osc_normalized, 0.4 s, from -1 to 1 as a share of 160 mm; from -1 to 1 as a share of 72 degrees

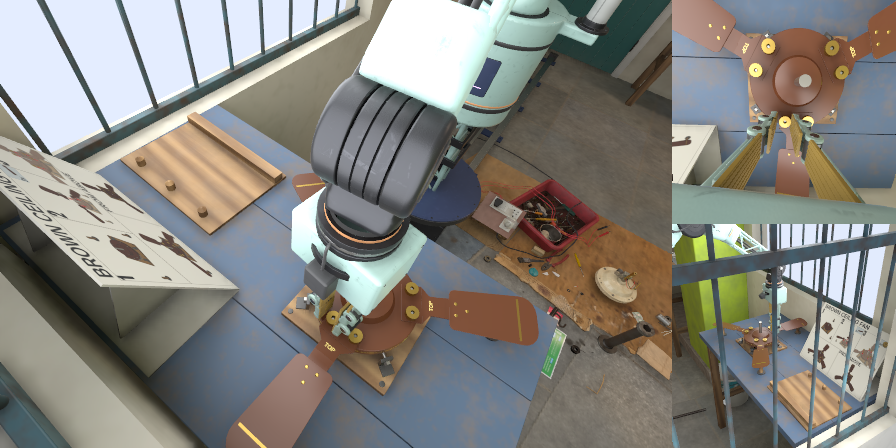R 1024 125 95, 0 1 -100, 11 99 1, 27. Camera 1220 197 610, -53 -27 -81, -59 80 12

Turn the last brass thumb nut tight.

[-0.043, 0.041, 0.000, 0.000, 0.000, -0.006, 0.71]
